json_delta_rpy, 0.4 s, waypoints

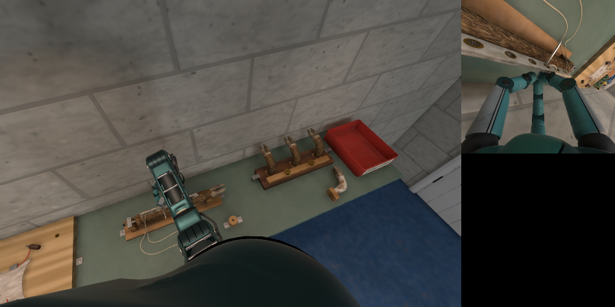R 336 380 98, -33 41 -85, -58 62 53, 3, tips 0 -12 153, 8 4 153, -8 5 153. Base. Head 17 54. Camera 100 22 860, 56 17 -81, 30 -96 0

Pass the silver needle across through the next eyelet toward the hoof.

{"arm": {"position": {"x": 15.6, "y": 13.0, "z": 1.2}, "rotation": {"roll": 0.0, "pitch": 0.4, "yaw": -0.7}, "grip": 0.00, "thumb": {"thumb_x": 0.0, "thumb_y": 7.1, "thumb_z": -3.1}, "index": {"index_x": -1.0, "index_y": 0.0, "index_z": -1.3}, "middle": {"middle_x": 2.1, "middle_y": -0.9, "middle_z": -1.2}}, "base": {"forward": 1.1, "left": 0.0, "turn_left": 0.0}}
